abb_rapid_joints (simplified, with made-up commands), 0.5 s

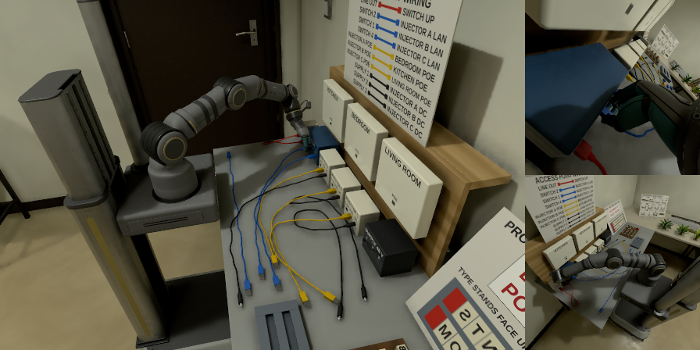R joints -35 69 6 47 -40 85 137, 535 234 792, 12 0 -99, 8 -100 1, 8, tips 12 29 104, 19 50 105, 4 49 105. Torso joints 497. Base. Camera 226 -839 1455, 10 81 -58, 98 -17 -7
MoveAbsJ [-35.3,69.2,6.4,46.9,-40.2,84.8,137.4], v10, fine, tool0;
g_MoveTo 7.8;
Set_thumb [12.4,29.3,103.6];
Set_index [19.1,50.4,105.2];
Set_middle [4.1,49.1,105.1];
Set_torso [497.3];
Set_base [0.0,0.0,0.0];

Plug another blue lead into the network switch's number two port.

MoveAbsJ [-35.3,73.5,6.2,38.9,-40.4,86.8,134.7], v80, fine, tool0;
g_MoveTo 0.0;
Set_thumb [19.5,67.5,79.2];
Set_index [16.0,29.1,95.2];
Set_middle [4.1,28.6,93.1];
Set_base [0.1,0.1,0.0];
